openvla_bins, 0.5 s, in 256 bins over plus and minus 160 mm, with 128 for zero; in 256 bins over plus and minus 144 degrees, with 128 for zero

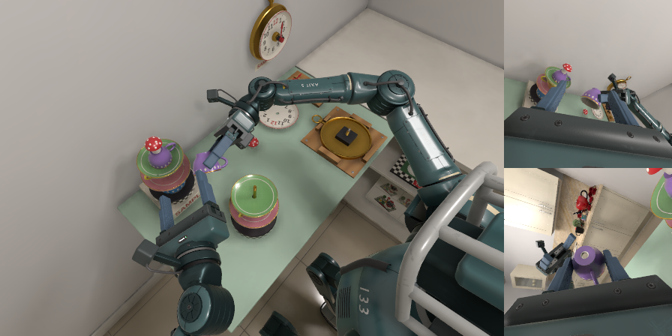R -96 -10 604, -57 78 -27, -36 7 93, 56. L -125 41 516, -30 -73 62, 80 -54 -25, 78. Base. Camera 1608, 1 -51 -86

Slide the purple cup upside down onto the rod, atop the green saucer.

158 140 137 145 122 129 106 128 128 128 128 128 128 180 128 128 128
